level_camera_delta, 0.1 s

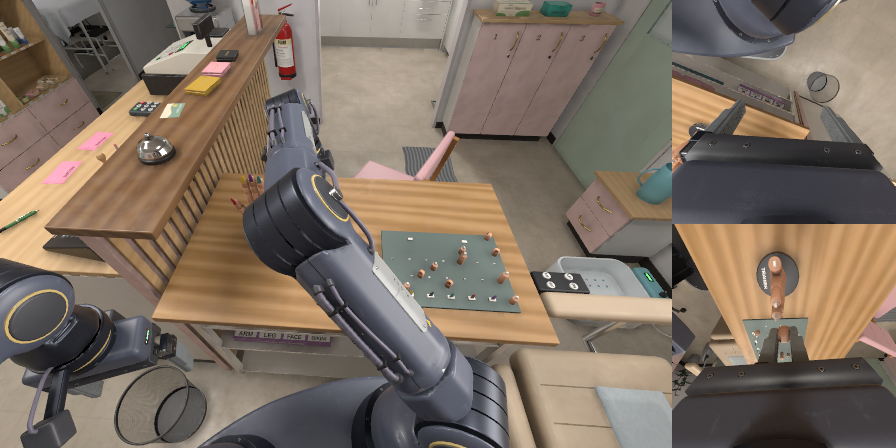R -21 487 512, 31 95 0, 0 0 100, 16. L -273 446 103, 0 100 0, -96 0 -27, 110. Camera 737, 0 76 65, 100 0 0

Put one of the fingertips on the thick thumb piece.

R443513498500507493484 L500500500500500500500
